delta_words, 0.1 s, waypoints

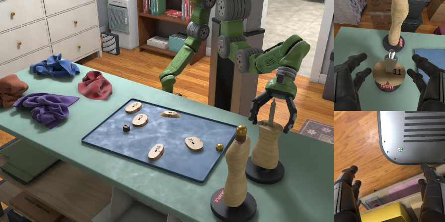R -7 1180 1847, 0 100 0, 51 0 -86, 126, tips 18 -74 147, 18 74 147, -18 74 147, -18 -74 147. L 311 649 983, -36 71 -61, -87 -1 50, 93, tips 18 55 147, 18 -54 147, -18 -48 148, -18 49 148. Base. Camera 1627, -1 52 85, 100 1 0

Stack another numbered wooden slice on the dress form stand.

R right 0 tipaway 0t500500500r500500500 L right 0 close 3t500499500i500502500m500496499r500504499 B500500500
